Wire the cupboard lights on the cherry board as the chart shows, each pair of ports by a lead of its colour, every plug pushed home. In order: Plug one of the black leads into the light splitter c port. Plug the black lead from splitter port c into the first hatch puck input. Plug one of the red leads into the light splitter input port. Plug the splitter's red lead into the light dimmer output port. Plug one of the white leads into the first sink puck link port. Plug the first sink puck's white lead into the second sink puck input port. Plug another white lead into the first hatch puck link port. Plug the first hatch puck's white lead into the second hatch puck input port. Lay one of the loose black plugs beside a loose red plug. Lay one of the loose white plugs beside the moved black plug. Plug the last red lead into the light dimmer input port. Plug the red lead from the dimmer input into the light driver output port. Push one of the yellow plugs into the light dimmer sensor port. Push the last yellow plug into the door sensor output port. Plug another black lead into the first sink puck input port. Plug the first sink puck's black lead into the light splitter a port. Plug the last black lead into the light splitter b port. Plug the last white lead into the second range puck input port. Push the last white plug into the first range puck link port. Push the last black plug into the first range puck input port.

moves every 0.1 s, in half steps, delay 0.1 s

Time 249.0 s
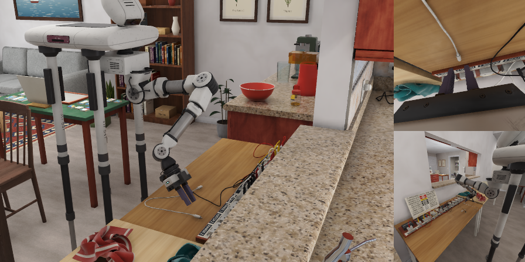C519 R493695596552577464553504585024e508593670

R500510498502504498500
R500504500
hold
hold
hold
R509512495500498500500
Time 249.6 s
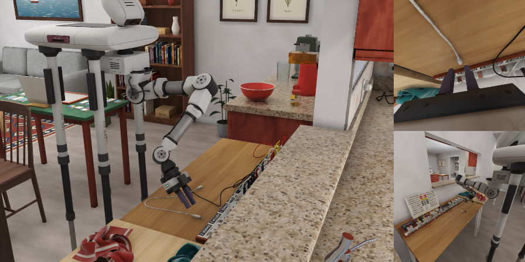C519 R493698595552578464557500582024e508594668

R518524491
R522532487500496500500
R520530487
R516528490500496502500
R513528494500496500500
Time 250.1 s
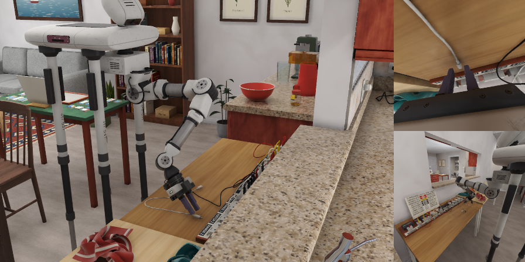C519 R497704593553578466555500584024e508599667

R507520497
R502514498e502520500
Re505514507
hold
hold
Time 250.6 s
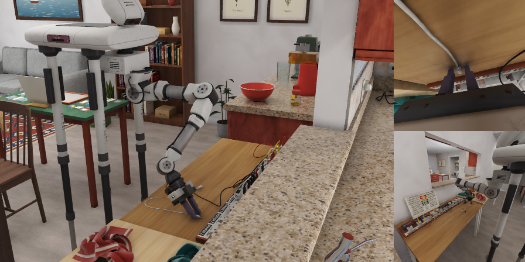C519 R499708592554578466553500585024e508604667

hold
R500502500500500500476
hold
hold
hold
hold
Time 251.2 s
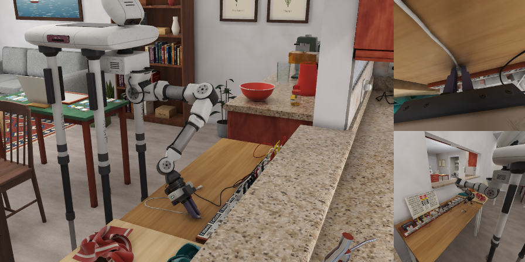C519 R498708592553577466554500584011e508604667

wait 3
R502490500
R502478500500498502500
R500468498491490505500
R501468496482480509500
R503470492474468514500
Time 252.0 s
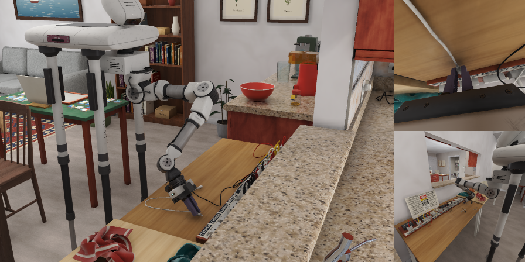C519 R499706592553578467553501585010e509602669

R505470491467460517500
R503470490463458521500e515524533
R505470491461456520500e514522530
R506472487461456520500
R508472485463456521500
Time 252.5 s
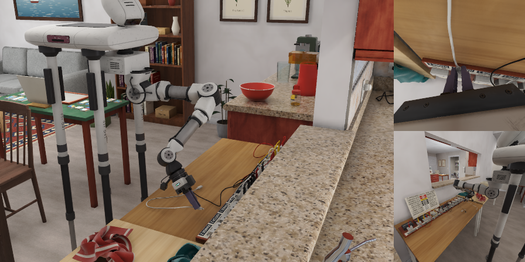C519 R500697590553576462518533593010e513606676

R510474485463456521500
R511474483463456519500
R511476483463456519500
R511478481463456519500
R513478480461456520500e499542510
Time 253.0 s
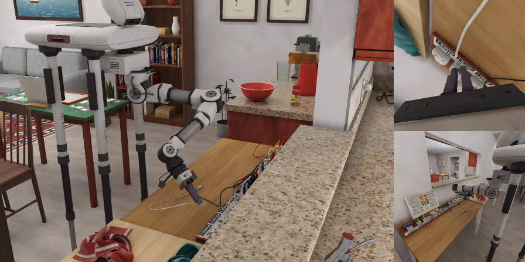C519 R502691586554573459479559578010e515616682

R513480478461456520500e497538506
R515480478463456519500
R513482478463458519500
R513484478463458521500
R516488476461456520500
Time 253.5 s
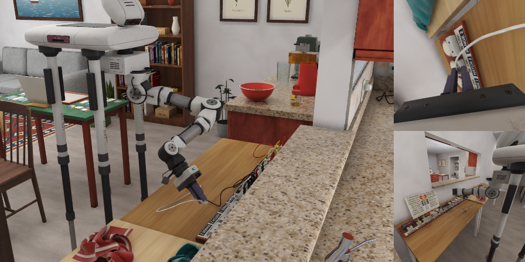C519 R505685581558570458443572540010e514626683

R518490476463456521500
R516492474463456519500
R518492476463456519500e482538485
R518496476461456520500e480538485
R520498477461456520500e478540485
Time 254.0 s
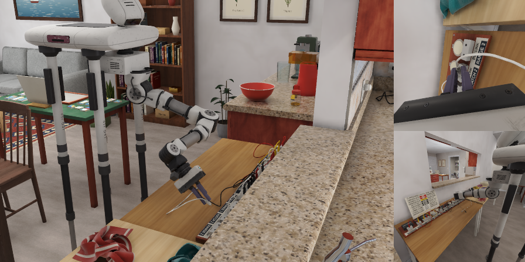C519 R509682574562566459423563486010e510638681

R518502474463456521500e476540482
R518504476463458519500
R518508476463458519500
R519512481461456518500
R517516482463456521500
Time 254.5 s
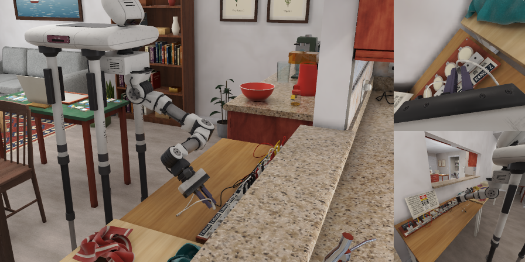C519 R514683568566565462429536440010e504648676

R517520484463458519500
R514522486467462517500e476524484
R514526490474472512500
R511524492483482508500
R507518495491490505500
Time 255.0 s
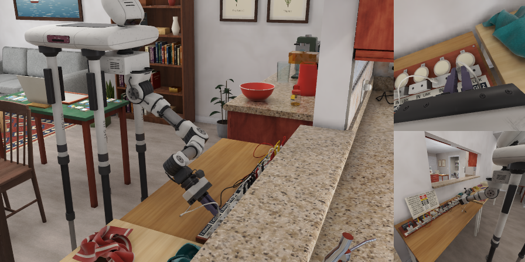C519 R518688565568565466450506414010e497656673

R503510496
hold
hold
hold
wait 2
R500506500
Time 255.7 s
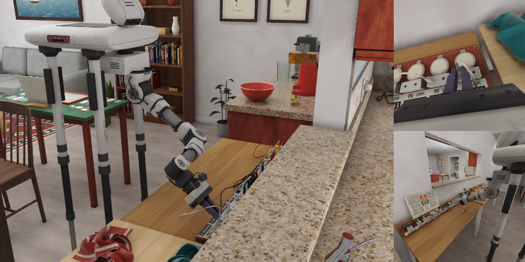C519 R519691564568565466455500411010e495658672

R500510500498500500500
R498512500
R498510502
R498512502
R500512500
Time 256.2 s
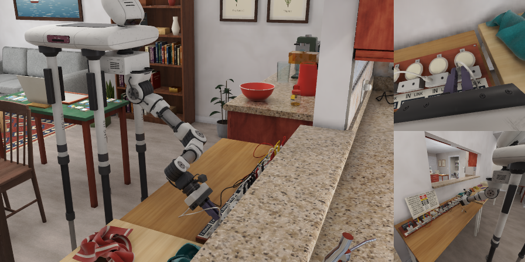C519 R519693564568565466455500410010e495659672

R500514500
R500518500
R500522500
R500524500502500500500
R500524500
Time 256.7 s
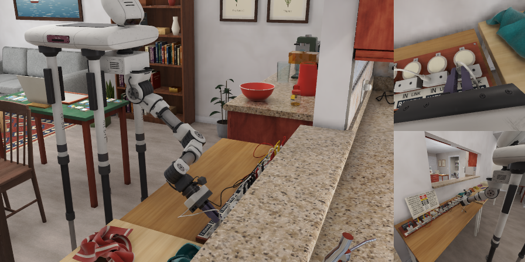C519 R519695564569564465455499410010e494660673

R502526500
hold
hold
R500508500
R500498500
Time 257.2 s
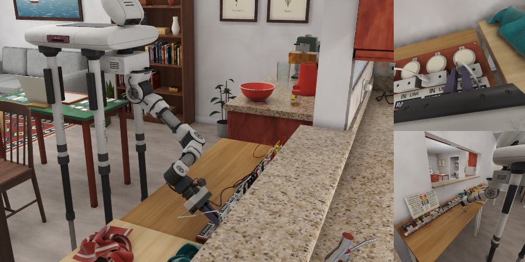C519 R519696564569563465455500411010e493661673

hold
R500496500
hold
hold
R500496500500500500514
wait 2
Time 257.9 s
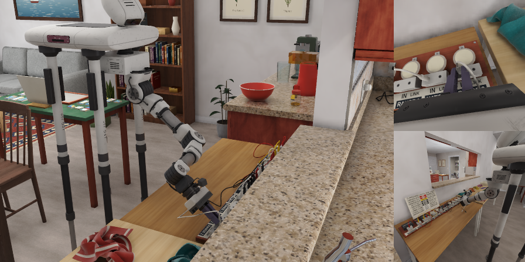C519 R519696564568565466455500411010e494660673

hold
hold
R500502502
hold
hold
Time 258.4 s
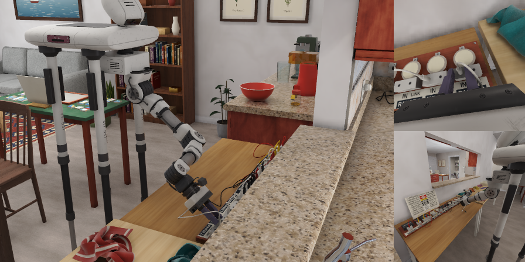C519 R519696564568565466455500411024e494660673

hold
R493490503e506492501
R487476508
R477458519497506506500
R469452530494516511500
R465452541497530520500
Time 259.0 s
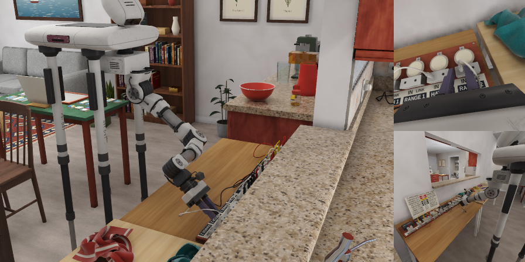C519 R516690566566566463453498412024e495659674

R463458547502544525500e532500582
R465464555513550522500e536488580
R466470564522550517500e534478568
R469478570530548513500e533470551
R473484575537546512500
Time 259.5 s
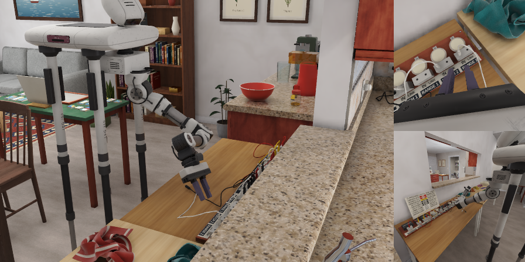C519 R508681578540577450427494432024e503659692

R478490580543542509500
R479492584547538507500
R481498586550536505500
R483502586552534506500e523450506
R487506587552530506500e530430504
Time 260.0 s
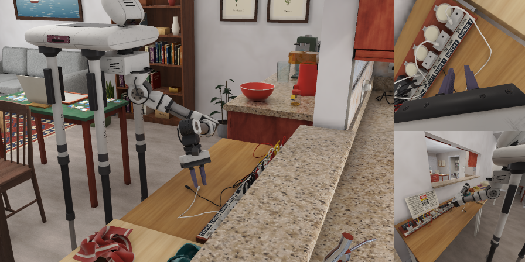C519 R502678598520594471408508462024e510649699

R489508589554528506500e534412503
R491512590554526506500e531404497
R491516590556526506500e525404494
R491522588556524506500e517410482
R493526584555522508500e510418473
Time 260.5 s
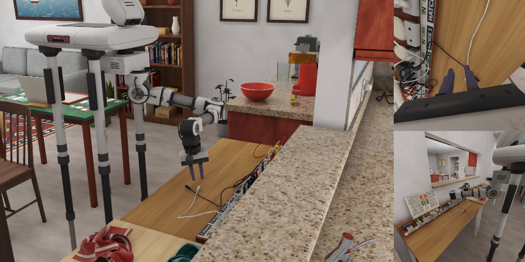C519 R499681620514598511401515491024e517629700

R494534578557520509500e504430462
R497540572557518509500e496442447
R497548562555516508500e488452429
R499552548551516508500e482468420
R500546530540512506500e479484426
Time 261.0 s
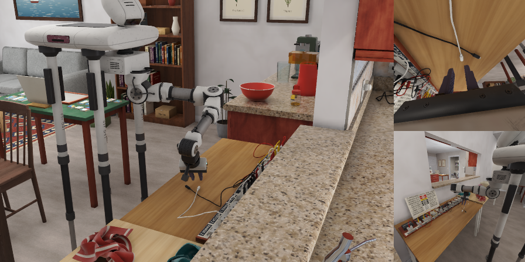C519 R498690640514583554401507515024e517612689

R500532514526508504500e482486445
R499520506e489490466
R500512500e492486483
hold
hold
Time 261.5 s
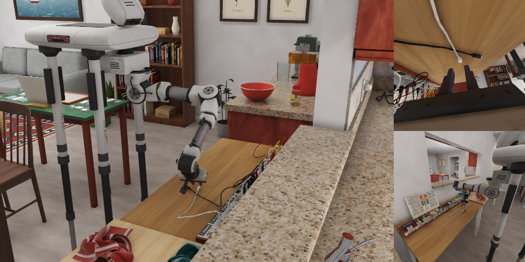C519 R498698644516571569402500522024e513609677

hold
R502512512
R504526525
R505534531
R506534529
R503530523500498500500
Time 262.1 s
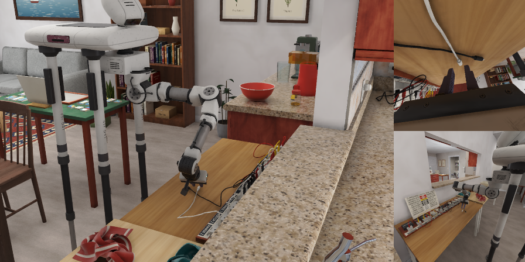C519 R499702648516571569402500522024e514610679

R502526516
R501520508
R501514504
hold
hold
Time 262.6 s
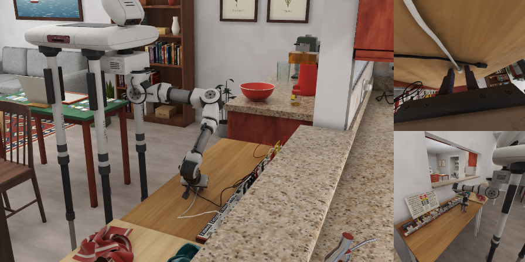C519 R500708652515571569402500521024e515614681

R500504500500500500476
hold
hold
hold
hold
hold
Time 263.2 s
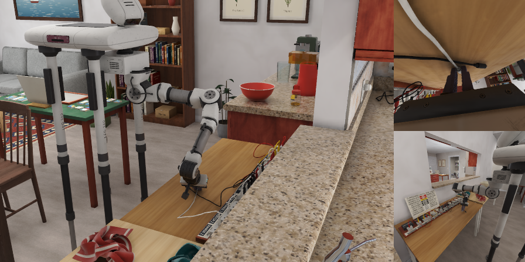C519 R499708652515571569402500521011e515614680

hold
hold
R504492501e500484498
R504478499498500500500e502476502
R505456491491494495500
R507442481479484489500
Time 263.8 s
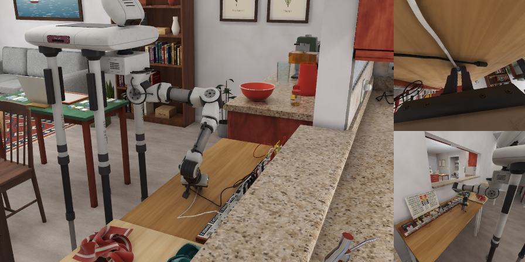C519 R500706651515571569402500521011e515612680

R515438468466476483500
R520440459459470480500
R526446449457466479500e507448550
R529452442455466479500
R534460436455466477500
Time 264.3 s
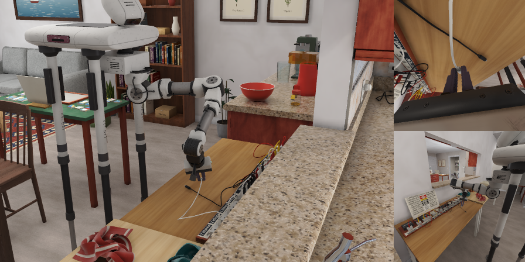C519 R504692643514586549401517498011e517599691

R538464433453466477500
R541470431453466477500
R543476430453466477500e501488520
R543482428455468477500e500492510
R547486426455468477500e501500506
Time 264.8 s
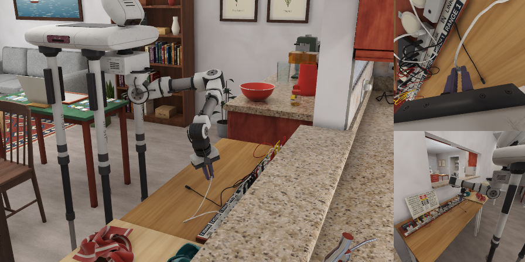C519 R513683626522596517413527459010e518594698

R547492426453466477500e502512500
R549498427453466477500e503520496
R549506429453466477500e503526492
R551518433453468477500
R548530438455468477500
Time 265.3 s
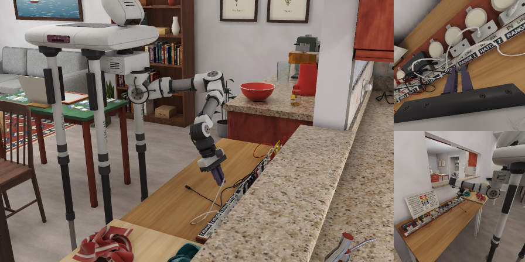C519 R524681609537592490432520430010e518597698

R544540448459470480500
R531540466470478483500
R521534483479486489500
R509520493489494494500e499518494
R503512496
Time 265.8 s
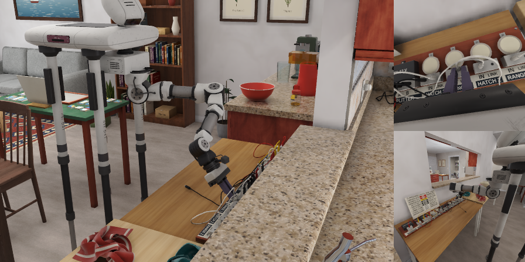C519 R534690596557578472454501411010e519610694

R500504500500500498500
hold
hold
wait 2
R500506500499500496500
R500510500497500493500
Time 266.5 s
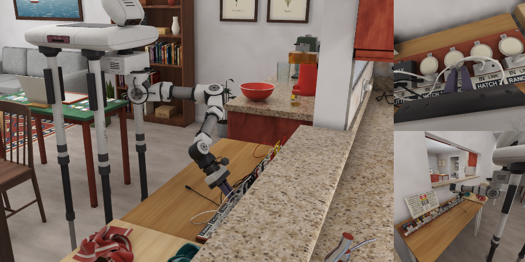C519 R534691596558576471455500411010e518611694

R498514500497500493500
R498512500
R498512500
R500512500
R500514500
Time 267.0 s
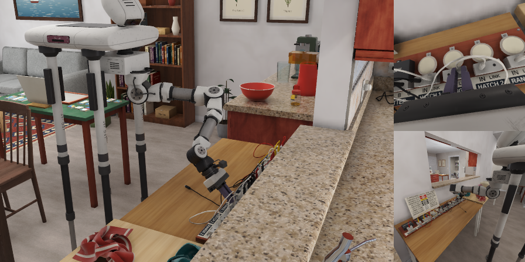C519 R534694596561574470455500411010e518613693

R500518502
R500522502
R500524502
R500524502
R500524500
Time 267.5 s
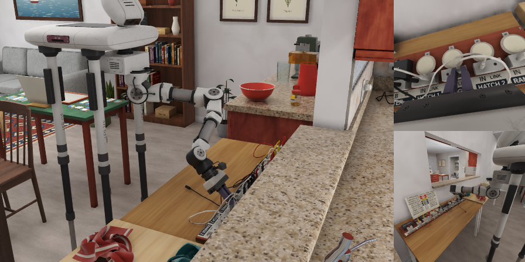C519 R534696595562572469455500411010e518616693

R500518502
hold
hold
R500508502e500490498
R500498502
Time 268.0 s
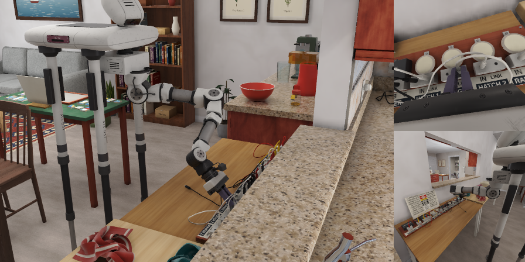C519 R534697595562572469455500411010e518616693

R500496502
hold
hold
R500498500500500500500
hold
hold
hold
R500500500
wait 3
R500500500500500500514
hold
hold
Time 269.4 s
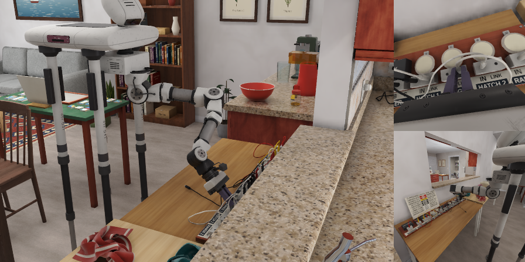C519 R534697595561574470455500411010e518615693

hold
hold
hold
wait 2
R493486503
R486472510502500502500
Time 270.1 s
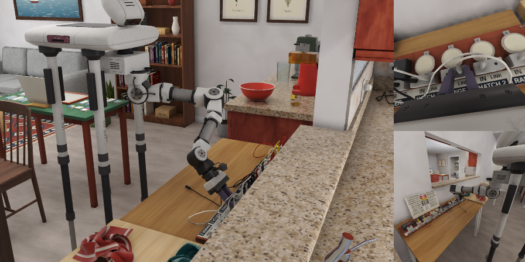C519 R534697595561574470455500411024e518615693

R475456520505500509500
R463450531512504516500
R453450542522508528500
R448458553531510539500e500440524
R442466562536512546500e500448528
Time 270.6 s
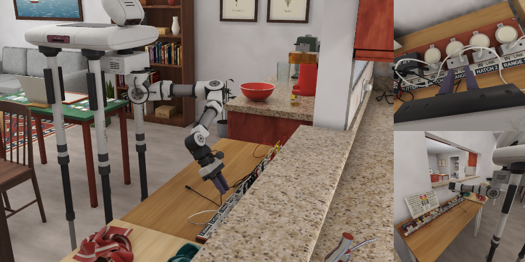C519 R526685603549584476452503412024e519607698

R439474568536512546500e498462524
R439484572536512546500e500482526
R438492576536512546500e501494522
R440500578535512548500e503508523
R442506578535512548500e502516512
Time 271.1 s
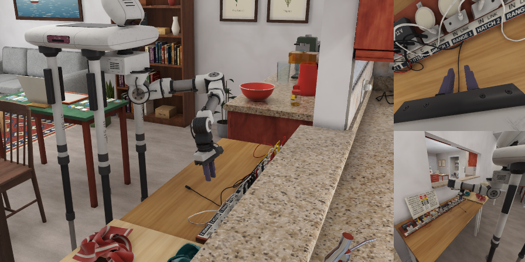C519 R511680621512599502440509420024e519599705

R444514579535512548500
R444524577537514548500
R449534573538514546500
R453544568536512546500
R463554557534512545500e498562473
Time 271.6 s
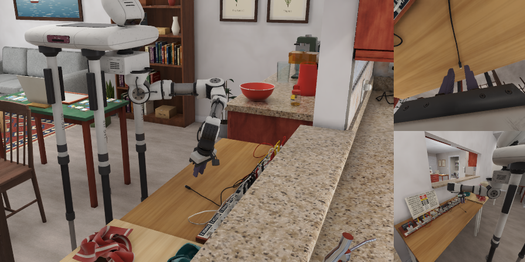C519 R499684638478593530430507429024e520606707

R471560544532510543500e495562463
R482552528526508532500e494554461
R490538515517506521500
R497518504509504509500
R500510502
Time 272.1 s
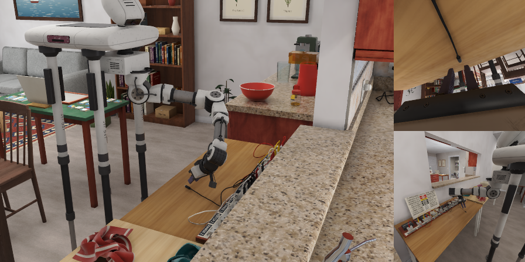C519 R493697648455571554423500436024e519620701

hold
hold
hold
R493512509
R483524518500498500500
R478534525500496500500
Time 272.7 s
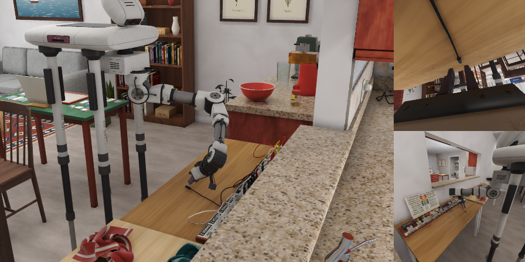C519 R492699649455571555423500437024e519622700

R478532525
R483530520500496500500
R488528512
R495520505
R498512502
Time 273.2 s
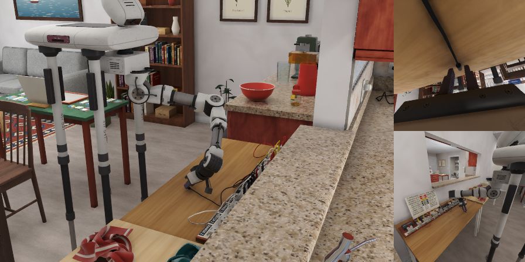C519 R488706654454571553424500435024e518626704

R500506500
hold
hold
R500504500500500500476
hold
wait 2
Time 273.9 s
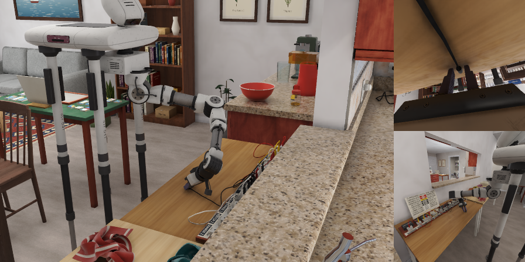C519 R487708654453570554425500434024e518627704

hold
hold
hold
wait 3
R500492502e502490500
R502478500498500498500e505476507
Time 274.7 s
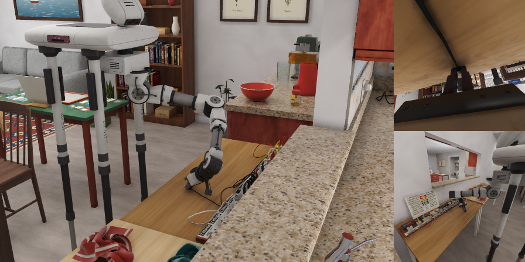C519 R487708654453570554425500434011e518627704

R507456491492496489500
R517442482483494477500
R529434468475492466500
R541434456469490461500
R553438443468490457500e503430523
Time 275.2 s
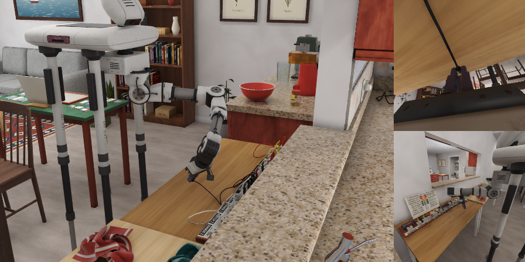C519 R491696650465584541428504431011e520617709

R560446436466490455500e500434514
R565454429466490455500e499442508
R570464428466488455500e497458504
R574470424466488455500e497466493
R576478424464490454500e497476491
